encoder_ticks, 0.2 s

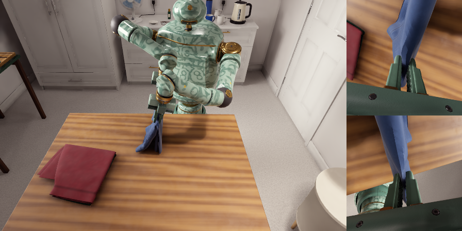R joints 134 6 -112 106 142 -95 93, 414 -23 214, 9 -22 -97, 41 -88 24, 8. L joints 83 12 -49 79 117 -136 -49, 586 55 212, 9 -23 -97, -42 87 -25, 10. Torso joints 257. Base. Camera 1237 433 866, -70 -32 -64, -42 91 0
3577,2115,779,3256,3663,970,3103,8,2997,2189,1495,2947,3384,495,1489,10,257,0,0,2048

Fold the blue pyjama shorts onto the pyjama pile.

3590,2134,786,3248,3680,942,3068,5,3024,2183,1492,2925,3393,497,1506,5,257,0,0,2048
